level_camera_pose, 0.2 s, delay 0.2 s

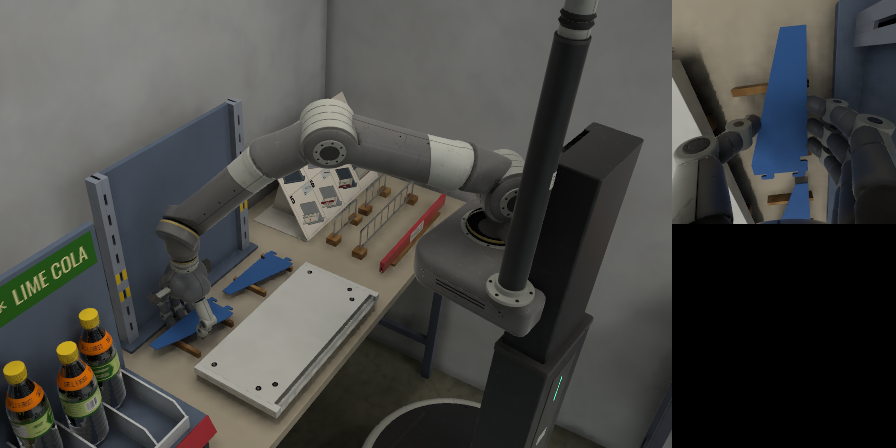R -302 1113 1129, -2 100 3, -74 -3 67, 55, tips 0 -40 175, 30 34 178, 0 38 178, -30 42 178. Base. Camera 1159, 2 59 81, 100 -3 0
R424778532498600503426497567055t500500500i500500500m500500500r500500500 B500500500

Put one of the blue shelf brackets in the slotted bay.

R425765529479598507423479560041t500525493i500490498m500485497r500481497
